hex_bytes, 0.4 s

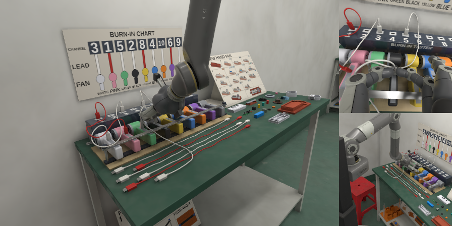R -73 252 712, -46 61 65, 79 -6 61, 4, tips 0 -17 159, 30 94 177, 0 11 161, -30 95 176. Base. Camera 341, -2 33 94, 100 7 0

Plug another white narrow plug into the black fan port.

79F7FB84680275A7FCFFF80080D7F88008008008007E17EF800800800800800800
